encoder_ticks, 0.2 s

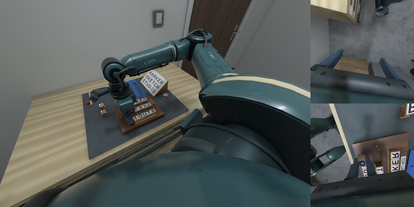R joints 99 51 -99 123 -80 85 -2, 348 -171 78, -11 3 -99, 95 -28 -11, 21. L joints 98 89 -84 114 -84 102 -82, 349 430 147, 1 -1 -100, -95 30 -1, 110. Torso joints 366. Base. Head -46 46. Camera 85 -58 435, 48 -50 -72, -72 -69 0
3173,2625,917,3452,1136,3013,2026,21,3168,3064,1088,3344,1091,3208,1114,110,366,0,0,2048,1523,2568

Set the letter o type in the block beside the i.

3171,2627,915,3455,1132,3011,2028,0,3168,3064,1088,3344,1091,3208,1114,110,366,0,0,2048,1524,2568
